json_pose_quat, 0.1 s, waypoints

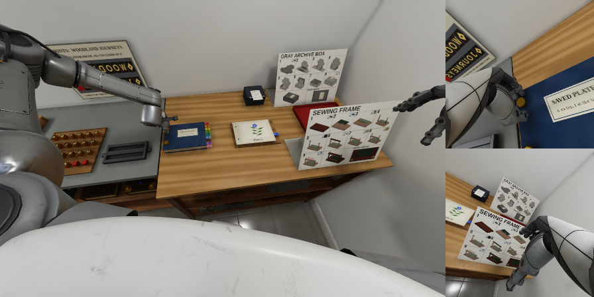R 487 -465 1254, 0 0 -100, 100 0 0, 104, tips 9 -10 133, 25 112 135, 7 113 135, -11 113 131. L 597 397 934, -1 1 -100, -88 -47 0, 33, tips 14 -26 134, 26 -75 135, 7 -75 135, -11 -43 71. Base. Head 9 57. Camera 123 11 1564, 53 9 -84, 16 -99 0
{"right": {"position": [0.487, -0.465, 1.254], "rotation": [0.002, -0.707, -0.707, 0.000], "gripper": 0.104, "thumb": [0.009, -0.010, 0.133], "index": [0.025, 0.112, 0.135], "middle": [0.007, 0.113, 0.135], "ring": [-0.011, 0.113, 0.131]}, "left": {"position": [0.597, 0.397, 0.934], "rotation": [0.002, -0.858, 0.514, 0.005], "gripper": 0.033, "thumb": [0.014, -0.026, 0.134], "index": [0.026, -0.075, 0.135], "middle": [0.007, -0.075, 0.135], "ring": [-0.011, -0.043, 0.071]}, "base": [0.000, 0.000, 0.000], "head": [0.161, 1.000]}

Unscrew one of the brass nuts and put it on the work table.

{"right": {"position": [0.488, -0.465, 1.254]}, "left": {"position": [0.598, 0.397, 0.934], "rotation": [0.000, -0.852, 0.523, 0.002], "thumb": [0.015, -0.025, 0.133], "ring": [-0.011, -0.044, 0.071]}, "base": [0.000, 0.000, -0.001], "head": [0.153, 0.997]}
